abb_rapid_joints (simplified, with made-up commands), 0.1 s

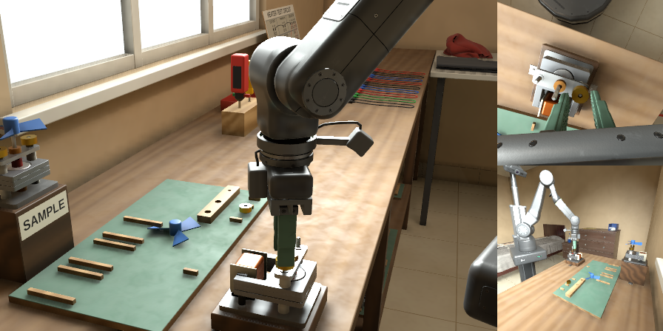R joints -57 36 102 0 43 -166, 340 316 128, 0 -1 -100, -69 72 0, 29. Torso joints 491. Base. Camera -18 809 466, 61 -72 -35, -76 -65 0
MoveAbsJ [-57.4,35.6,101.8,-0.2,42.7,-166.4], v10, fine, tool0;
g_MoveTo 29.2;
Set_torso [491.3];
Set_base [0.0,0.0,0.0];

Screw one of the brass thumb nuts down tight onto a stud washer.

MoveAbsJ [-57.4,36.4,102.1,-0.3,41.7,-168.4], v60, fine, tool0;
g_MoveTo 0.2;
Set_base [0.1,0.2,0.0];
